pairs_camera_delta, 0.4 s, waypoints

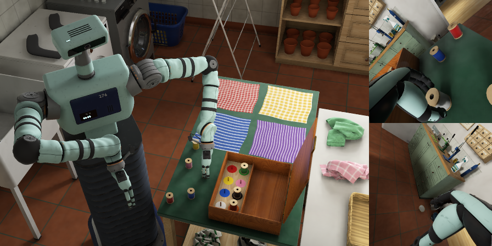R -210 269 1581, 5 72 70, 39 63 -67, 81, tips 13 -10 103, 18 89 104, 3 90 105. L 96 223 1941, 5 72 69, -1 -69 72, 44, tips 13 -11 104, 18 -67 105, 3 -68 105. Base. Camera 1550, -5 -72 -69

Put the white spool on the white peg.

R: position x=+0 y=+0 z=+0 | L: position x=+0 y=+0 z=+0 rotation rx=+0.0 ry=+0.0 rz=-0.1 grip=-10 thumb thumb_x=+0 thumb_y=-5 thumb_z=+0 index index_x=+0 index_y=+5 index_z=+0 middle middle_x=+0 middle_y=+5 middle_z=+0 | base forward=+0 left=+0 turn_left=+0.0
